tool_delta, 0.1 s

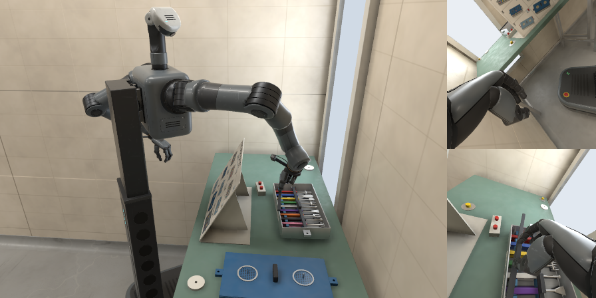R 245 706 1185, -29 96 3, 38 9 92, 17, tips 16 25 123, 26 74 124, 6 45 64, -14 43 57. L -354 779 1628, 0 100 0, -94 0 34, 19, tips 17 -29 123, 25 -65 124, 6 -64 124, -13 -40 67. Base. Camera 810, 0 40 91, 100 1 0

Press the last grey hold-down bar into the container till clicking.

R481469502501501501485t509542480i496457479m500500500r500500500 L499500500500500500501t501500500i500500500m500500500r500500500 B500500500
